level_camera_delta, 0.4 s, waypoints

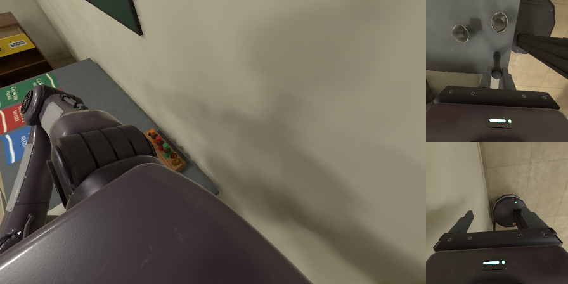R 391 552 -347, 0 100 0, -74 0 -67, 110. L -343 662 21, 0 100 0, 68 -1 -73, 22. Base. Head 48 54. Camera 803, 0 81 59, 100 0 0

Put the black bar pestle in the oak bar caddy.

R500500500500500500500 L498461514501500501492
